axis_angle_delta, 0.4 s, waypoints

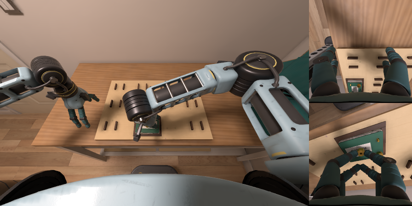R 336 28 78, 24 -9 -97, 29 96 -1, 12, tips 19 -13 130, 19 15 131, -19 5 127, -19 -6 127. L 367 294 110, 0 0 -100, 100 -1 0, 112, tips 19 65 131, 19 -65 131, -19 -66 131, -19 65 131. Base. Head 0 56. Camera 124 2 539, 56 0 -83, 0 -100 0

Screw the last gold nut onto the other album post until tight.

right position: 0.7 5.2 -0.3; rotation: 0.04 0.01 1.00 22.3; gripper: 0.0; thumb: 0.0 1.1 -0.4; index: 0.0 -1.8 -0.8; middle: 0.0 -0.9 -0.4; ring: 0.0 0.9 -0.4
left position: 0.0 0.0 0.0; thumb: 0.0 0.0 0.0; index: 0.0 0.0 0.0; middle: 0.0 -0.1 0.0; ring: 0.0 0.0 0.0
base: 0.0 0.0 0.0
